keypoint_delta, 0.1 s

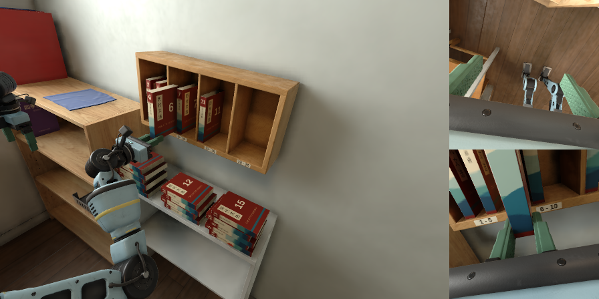R -198 384 670, 49 0 87, 87 0 -49, 24. L -679 463 670, 0 100 0, 93 0 -36, 110. Base. Camera 685, 6 52 85, 99 -12 0

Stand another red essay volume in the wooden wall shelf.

R517500530521498487479498511 L500500500 B500500500
